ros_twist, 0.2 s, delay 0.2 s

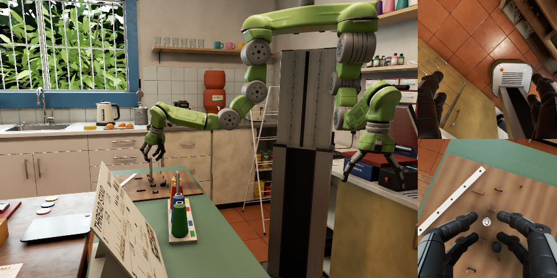R 277 -643 144, -17 -38 -91, -92 40 0, 27, tips 18 -21 147, 18 22 146, -18 22 147, -18 -22 146. L 358 287 207, 0 0 -100, 0 -100 0, 126, tips 18 74 147, 18 -74 147, -18 -74 147, -18 74 147. Base. Camera 1312 240 484, -86 -47 -18, -48 88 1

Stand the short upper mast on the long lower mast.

right_twist: {linear: {x: 0.007, y: 0.009, z: -0.005}, angular: {x: 0.67, y: -0.31, z: -0.02}}
right_gripper: {position: 0.028}
right_thumb: {thumb_x: 0.000, thumb_y: 0.000, thumb_z: 0.000}
right_index: {index_x: 0.000, index_y: 0.000, index_z: 0.000}
right_middle: {middle_x: 0.000, middle_y: 0.000, middle_z: 0.000}
right_ring: {ring_x: 0.000, ring_y: 0.000, ring_z: 0.000}
left_twist: {linear: {x: 0.000, y: 0.000, z: 0.000}, angular: {x: 0.00, y: 0.00, z: 0.00}}
left_gripper: {position: 0.126}
left_thumb: {thumb_x: 0.000, thumb_y: 0.000, thumb_z: 0.000}
left_index: {index_x: 0.000, index_y: 0.000, index_z: 0.000}
left_middle: {middle_x: 0.000, middle_y: 0.000, middle_z: 0.000}
left_ring: {ring_x: 0.000, ring_y: 0.000, ring_z: 0.000}
cmd_vel: {linear: {x: 0.000, y: 0.000}, angular: {z: 0.00}}
